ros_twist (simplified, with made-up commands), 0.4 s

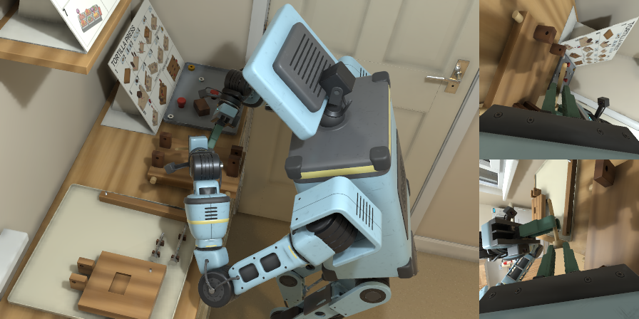R 412 -76 173, 22 79 -58, 26 -62 -74, 16. L 458 -49 173, 33 -80 -51, 18 -47 86, 13. Base. Camera 226 1167 1380, 5 -71 -71, -98 -18 10

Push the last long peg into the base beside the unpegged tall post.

right_twist: {linear: {x: 0.000, y: 0.000, z: 0.000}, angular: {x: 0.00, y: 0.00, z: 0.00}}
right_gripper: {position: 0.000}
left_twist: {linear: {x: -0.017, y: 0.056, z: 0.027}, angular: {x: -0.01, y: 0.02, z: 0.00}}
left_gripper: {position: 0.025}
cmd_vel: {linear: {x: 0.000, y: 0.000}, angular: {z: 0.000}}
